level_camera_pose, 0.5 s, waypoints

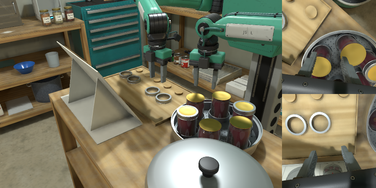R 46 402 852, 0 100 0, 63 0 -78, 53. L 213 400 770, 1 100 0, 87 -1 -49, 53. Base. Camera 1326, -2 49 87, 100 5 0
R512601463500600500563500422053 L553600443501600500587499451053 B500500500

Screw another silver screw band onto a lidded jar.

R496603498500600500600500490053 L534602461500600500593500538053
